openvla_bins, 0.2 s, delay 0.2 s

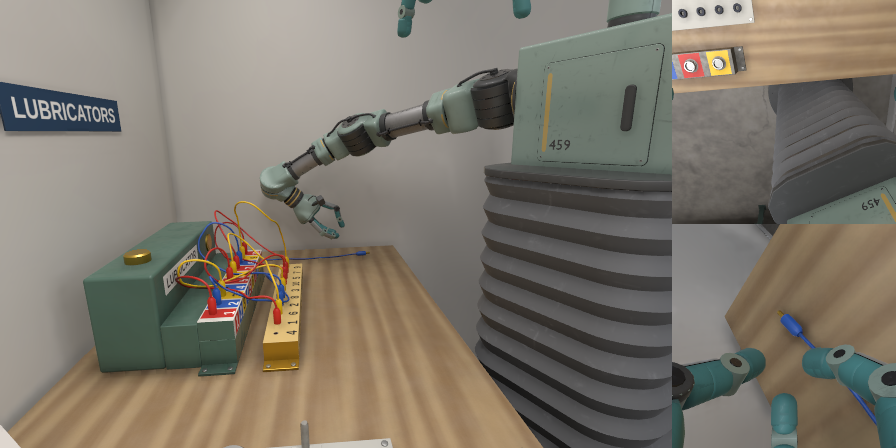R 0 18 1186, 75 58 31, -62 78 5, 28, tips 0 -22 146, 19 11 146, -19 11 146. L 131 -249 446, 3 97 23, -48 -19 86, 142, tips 0 82 147, 71 -41 147, -71 -41 147. Base. Camera 384, -3 -97 -23

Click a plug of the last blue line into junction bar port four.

129 129 128 128 128 128 51 128 128 128 128 128 128 128 128 128 128 128 128 128 128 128 255 128 128 128 128 128 128 128 128 128 128 128 128
